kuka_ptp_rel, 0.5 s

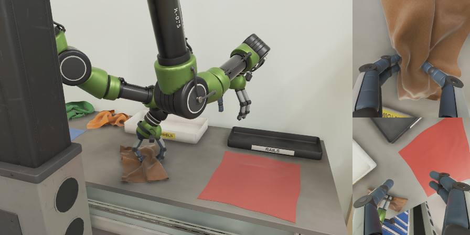R joints 24 7 101 40 -98 107, 505 -330 202, 0 0 -100, -52 -85 -1, 75, tips 0 -47 146, 12 46 147, -12 45 147. L joints -44 23 47 -13 -108 -20, 404 -54 19, -1 0 -100, -44 90 0, 42, tips 0 30 144, 12 -30 146, -12 -29 146. Torso joints 835. Base. Camera -478 -460 566, 88 30 -37, 32 -95 0

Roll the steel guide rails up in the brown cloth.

R: PTP_REL {A1 0.29, A2 0.21, A3 -0.22, A4 -0.05, A5 0.40, A6 0.64}
R: GRIP(75.7)
L: PTP_REL {A1 -2.19, A2 -0.96, A3 1.59, A4 -8.16, A5 4.24, A6 -13.13}
L: GRIP(27.3)
